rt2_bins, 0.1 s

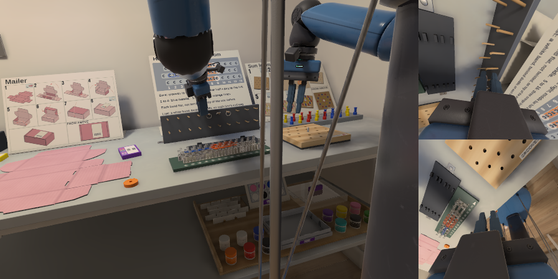R 415 -35 133, 1 12 -99, -39 -92 -11, 12. L 616 226 113, 45 -4 -89, 85 33 42, 12. Base. Camera -223 172 250, 96 4 -28, 2 -100 -8

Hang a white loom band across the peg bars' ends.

0 128 128 128 128 128 128 224 129 127 126 128 128 128 222 128 128 128
